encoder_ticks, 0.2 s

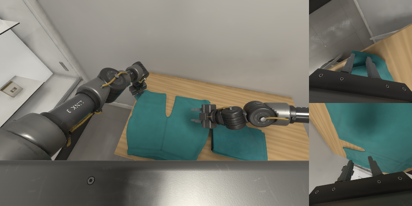R joints 65 61 -110 130 -14 -35 25, 416 -215 158, 44 47 -77, -87 0 -50, 45. L joints 70 -11 -131 22 -53 13 -7, 652 121 27, 16 11 -98, 56 -83 0, 34. Torso joints 875. Base. Head 0 58. Camera 119 0 756, 53 0 -85, 0 -100 0
2792,2740,801,3522,1888,1646,2335,45,2841,1924,554,2300,1443,2192,1965,34,875,0,0,2048,2049,2708

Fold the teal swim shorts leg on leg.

2792,2740,801,3522,1888,1646,2335,45,2833,1918,543,2285,1448,2201,1965,34,875,0,0,2048,2049,2707
